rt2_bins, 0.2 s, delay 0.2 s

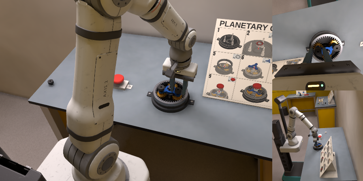R 445 -126 79, 0 0 -100, 3 100 0, 34. Camera -187 -273 710, 64 33 -70, 39 -92 -7

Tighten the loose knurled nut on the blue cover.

0 128 128 128 128 128 212 184
